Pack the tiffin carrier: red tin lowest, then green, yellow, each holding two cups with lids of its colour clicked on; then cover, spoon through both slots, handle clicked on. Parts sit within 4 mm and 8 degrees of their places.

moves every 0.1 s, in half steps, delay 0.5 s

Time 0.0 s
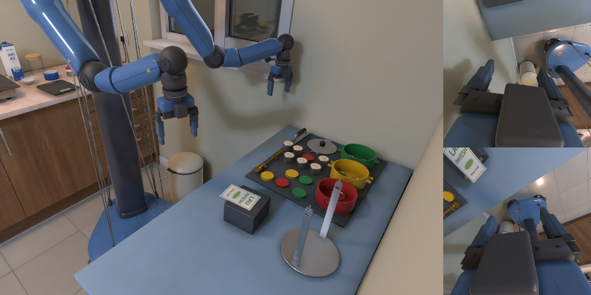C532 R470612439500600500413500450094e402578474 L572628579500600500413500450094e494583564

hold
R493506499 L497496495
R483516499 L488492486
R464536500 L483494476
R446554500 L480500471500498500497
R431562503 L480504474500490500500
R421560506 L485504480498480499493
R415550514 L490504484498472499500
R410538523 L488508483500468497496
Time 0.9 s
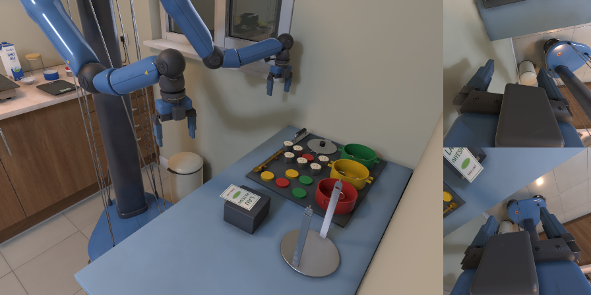C532 R466616439500600500413500450094e399580475 L570628576500600500413500450094e493584562

R407526530 L486510479498466496500
R406518535 L485510477497466497496
R404512536 L482510475498466499500
R406508537 L480512471500464497496
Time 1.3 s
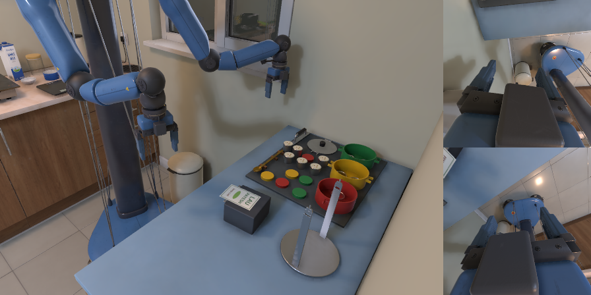C532 R450629440500600500413500450094e383590481 L567628571501600500421500439087e489586560

R405504539 L478514467498464496500
R406502540 L476516466497466497496
R406502540 L476516463498466499500
R405500542 L476518463498464499496
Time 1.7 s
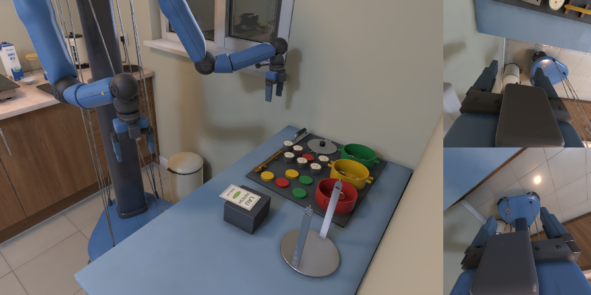C532 R429633447501600500413500450094e365596491 L563631566503600499439501420079e484589558

R408500541 L475518464497464497500
R413500538 L475516464498466496496
R428500529 L475516464500466497500
R450500521 L478516464498468499500
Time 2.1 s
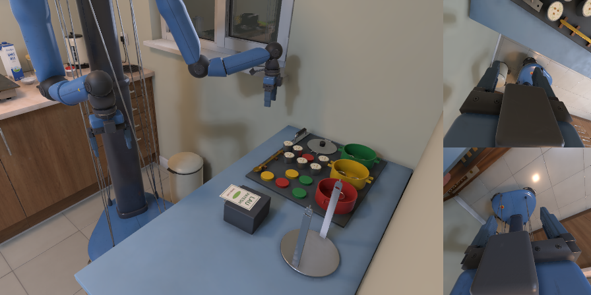C532 R408634455501600500413500450094e348597504 L559634558505600499463501407071e477592555

R474500510 L484514472498474499500
R492500504 L489510481498482499500
L493506489498490499500
hold
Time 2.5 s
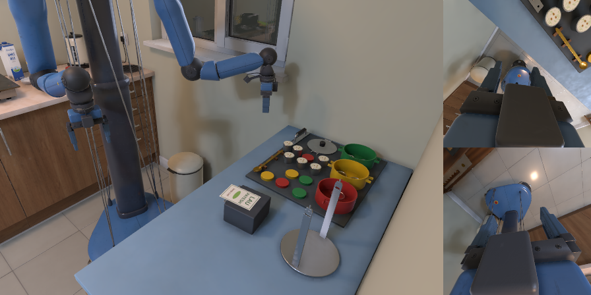C532 R389634463501600500413500450094e334594519 L553638550508600500489501401063e470594553

hold
L500498500500500500500
hold
L500500500 B501501500
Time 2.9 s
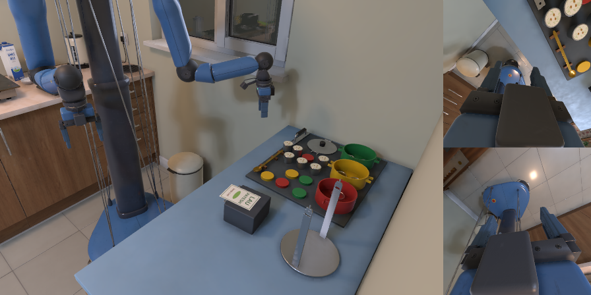C532 R386634465500600500413500450094e332593522 L550640546509600500504500400063e467595552

B505506497
B512514492
B521524487
B528532483
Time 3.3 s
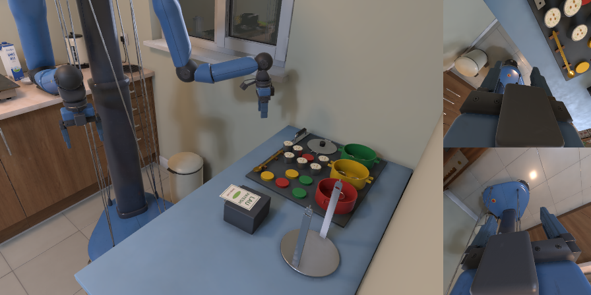C532 R386634465500600500413500450094e332593522 L550640546509600500504500400063e467595552

B534538480
B537541479
B537542478
B535540478
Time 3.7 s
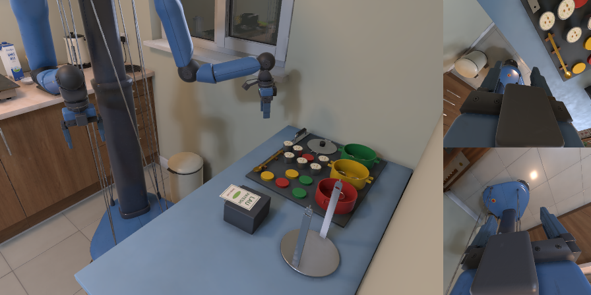C532 R390634464501600500412501452094e339593521 L556639541509600500502500400063e474595549

B532536480
B527530484
B520522488
B512514492
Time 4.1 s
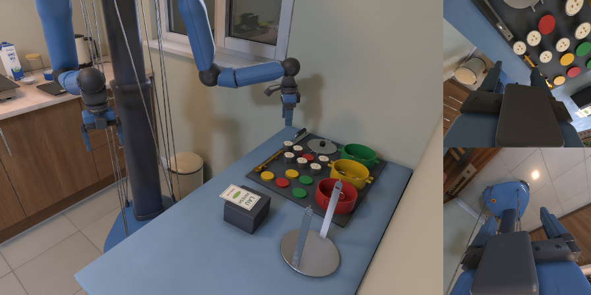C532 R410634458500600500409500458094e361593519 L581641525508600499496500400063e497595538

hold
hold
hold
hold
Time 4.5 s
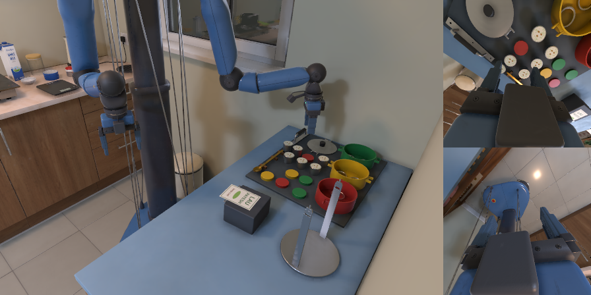C532 R423634453500600500407500463094e377593517 L597641511508600499490500400063e515595529

hold
hold
hold
hold
